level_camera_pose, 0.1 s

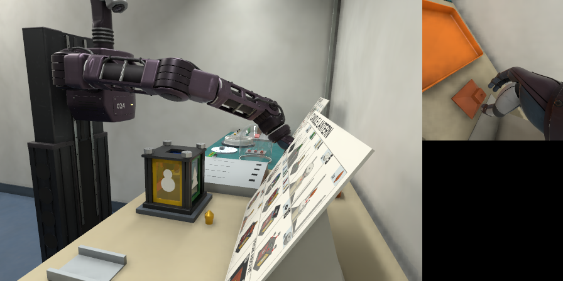R 238 241 695, -4 97 -22, 98 0 -19, 36, tips 13 15 104, 20 63 105, 5 64 105, -8 34 56, -18 32 50. Base. Camera 287, 0 20 98, 100 -2 0
R560560424496597478598500481036t500500500i500500500m500500500r500500500l500500500 B500500500

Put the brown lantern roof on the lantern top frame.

R560566424494597478596500474036r500500499l500500499
